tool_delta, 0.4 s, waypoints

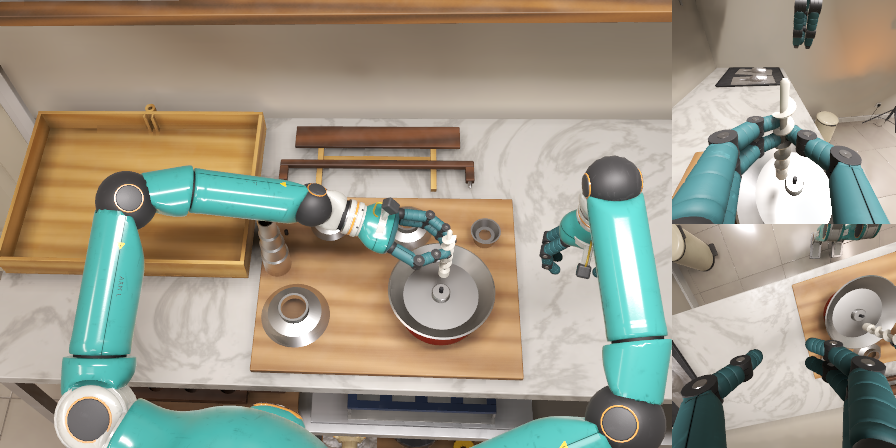R 300 1127 567, 1 100 0, -96 0 29, 46, tips 0 -32 145, 12 31 146, -12 31 146. L 103 1204 647, 93 29 -22, -23 1 -97, 3, tips 0 10 144, 12 -11 146, -12 -10 146. Base. Camera 2282, -6 86 50, 100 7 0

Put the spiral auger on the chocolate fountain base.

R500500500499501500501t500500500i500500500m500500500 L500508500500500500497t500492497i500507497m500507498 B500501500
